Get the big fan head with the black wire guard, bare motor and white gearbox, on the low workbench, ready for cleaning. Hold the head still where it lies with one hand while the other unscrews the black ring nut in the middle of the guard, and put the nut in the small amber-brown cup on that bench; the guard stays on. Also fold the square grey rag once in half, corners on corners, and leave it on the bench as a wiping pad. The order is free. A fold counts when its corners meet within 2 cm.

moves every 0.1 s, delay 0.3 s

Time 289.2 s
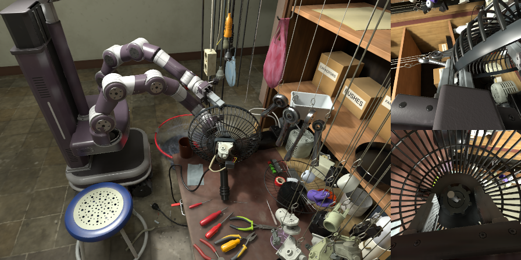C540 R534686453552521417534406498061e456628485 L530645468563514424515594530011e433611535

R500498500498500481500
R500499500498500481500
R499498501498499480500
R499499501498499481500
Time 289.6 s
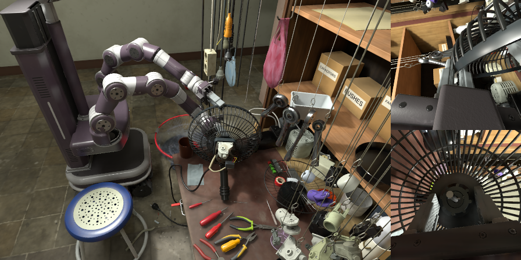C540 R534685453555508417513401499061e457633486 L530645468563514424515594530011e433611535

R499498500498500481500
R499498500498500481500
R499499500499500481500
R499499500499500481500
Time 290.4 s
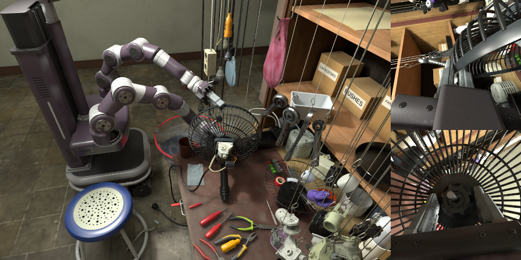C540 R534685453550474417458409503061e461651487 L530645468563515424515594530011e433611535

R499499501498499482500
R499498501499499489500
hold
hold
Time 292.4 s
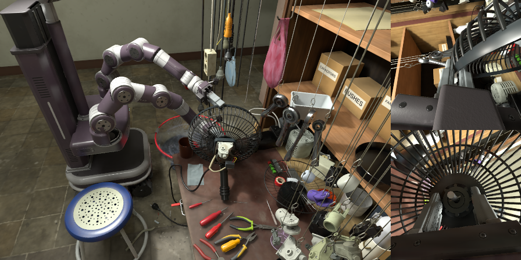C540 R534685453554485417476403501051e459643487 L530645468563514424515594530011e433611535

R499499501501501519500
R499499501500501518500
R499499501501500518500
R499499501501500519500
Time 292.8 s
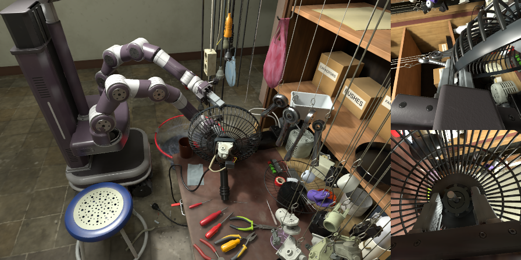C540 R534686453556503417504400500051e457635486 L530645468563514424515594530011e433611535

R499499501500500518500
R499498501500500511500
hold
hold
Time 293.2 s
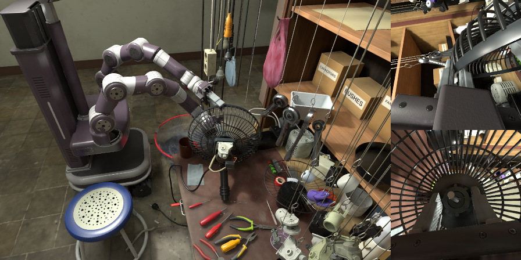C540 R534686453553519417531405498051e456628486 L530645468563514424515594530011e433611535

R499498500499500499510
hold
hold
hold
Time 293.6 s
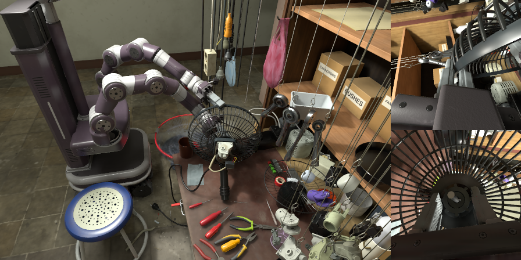C540 R534686453552521417534406498061e456627485 L530645468563514424515594530011e433611535

R500499501500500499500
R500498501499500492500
R500498500499500485500
R500498500499500481500
R499498500498500480500
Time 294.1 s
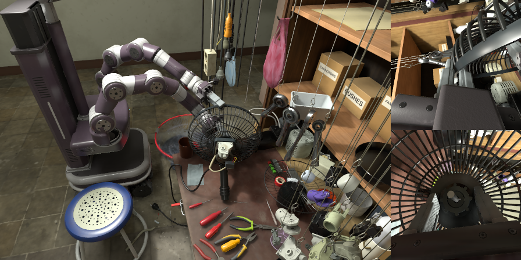C540 R534686454553520417532405498061e456628486 L530645468563515424515594530011e433611535

R499499500498500480500
R500499500498500481500
R500499500498500481500
R499498501498500481500
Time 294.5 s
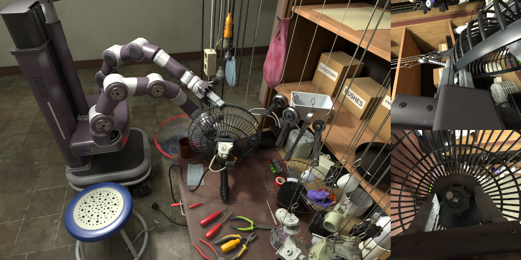C540 R534685453556503417506400500061e457635486 L530645468563515424515594530011e433611535

R499498501498499481500
R499498500498499481500
R499499500498500481500
R499499500499500481500
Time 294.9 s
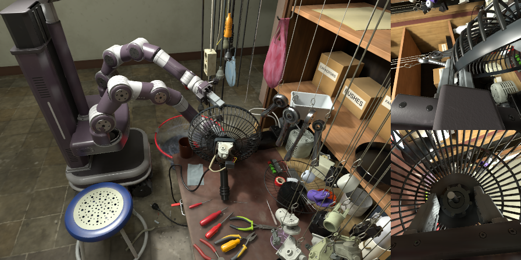C540 R534685453554486417478403502061e459644487 L530645468563515424515594530011e433611535

R499499500499500481500
R499498500498500481500
R499498500498500481500
R499498500498500482500
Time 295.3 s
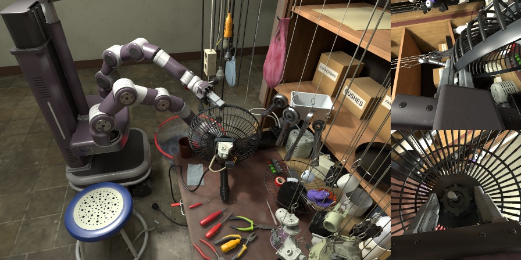C540 R534685453548470418452413503061e462654487 L530645468563515424515594530011e433611535

R499499501499500488500
hold
hold
R499499500499499501474
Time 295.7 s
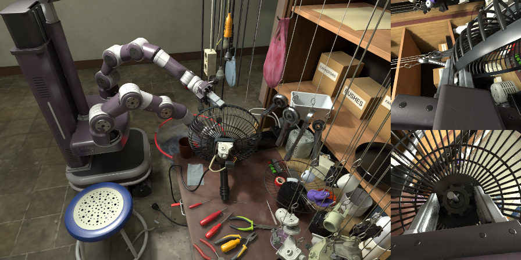C540 R534685453538457418430428505061e464664486 L530645468563515424515594530011e433611535

hold
R499499500500500500500
R500498500
R500498500500500501500
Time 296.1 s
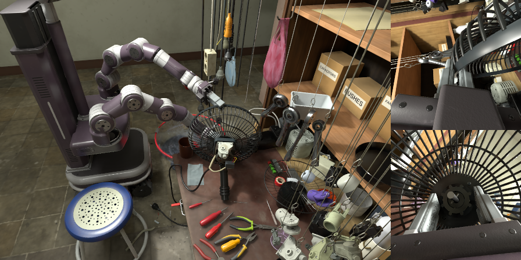C540 R533685453538456419430429505047e464663486 L530645468563515424515594530011e433611535

R500498500500500507500
R501498500501500515500
R501498500501500519500
R501498500501500519500
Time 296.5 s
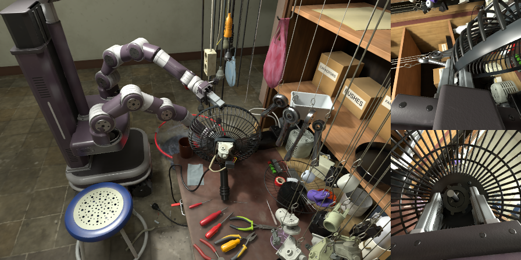C540 R533685453540458419432426505047e464662487 L530645468563515424515594530011e433611535

R501498500501500519500
R501498500501500519500
R501499500501500519500
R500499500501500519500
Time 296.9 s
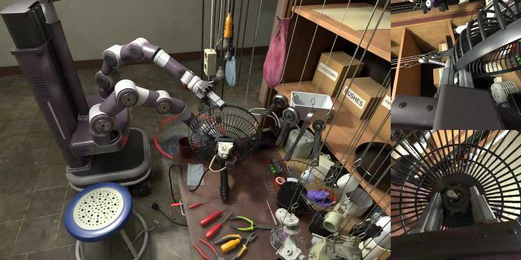C540 R533685453550472418456411503047e461651487 L530645468563514424515594530011e433611535

R500499500501500519500
R501499500501500519500
R501499500501500519500
R501499500501500519500
